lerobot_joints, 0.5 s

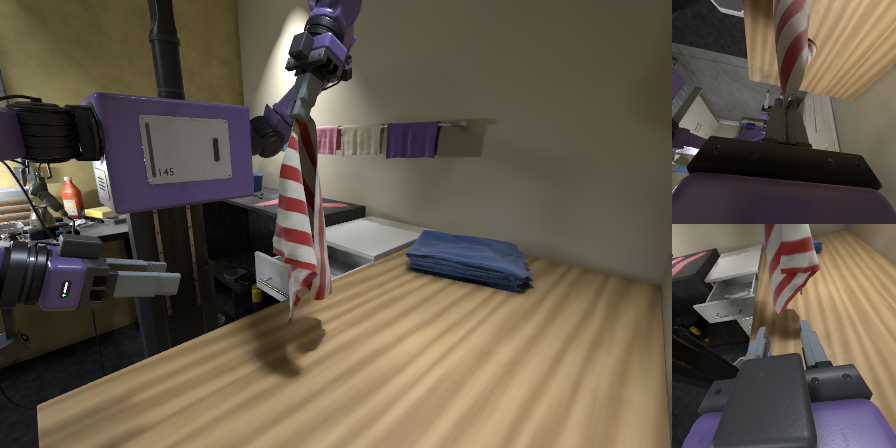R joints 82 77 78 108 -3 -63 -82, 454 -183 1046, 0 94 -34, 100 0 0, 44. L joints 147 32 55 96 -3 -84 -20, 473 56 1279, -1 -42 -91, 100 0 0, 5. Torso joints 829. Base. Camera 900 -298 1230, -67 70 -26, 72 69 1
{"right_j1.pos": 82.5, "right_j2.pos": 77.3, "right_j3.pos": 77.9, "right_j4.pos": 108.1, "right_j5.pos": -2.7, "right_j6.pos": -63.4, "right_j7.pos": -81.7, "right_grip.pos": 47, "left_j1.pos": 147.3, "left_j2.pos": 32.0, "left_j3.pos": 55.3, "left_j4.pos": 95.5, "left_j5.pos": -2.8, "left_j6.pos": -84.5, "left_j7.pos": -20.5, "left_grip.pos": 6, "t1.pos": 829.0, "forward.pos": 0.0, "left.pos": 0.0, "turn_left.pos": 0.0}

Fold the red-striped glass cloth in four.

{"right_j1.pos": 82.5, "right_j2.pos": 77.3, "right_j3.pos": 77.9, "right_j4.pos": 108.1, "right_j5.pos": -2.7, "right_j6.pos": -63.4, "right_j7.pos": -81.7, "right_grip.pos": 47, "left_j1.pos": 147.3, "left_j2.pos": 32.0, "left_j3.pos": 55.4, "left_j4.pos": 95.5, "left_j5.pos": -2.8, "left_j6.pos": -84.5, "left_j7.pos": -20.5, "left_grip.pos": 0, "t1.pos": 829.1, "forward.pos": -0.1, "left.pos": 0.0, "turn_left.pos": 0.0}
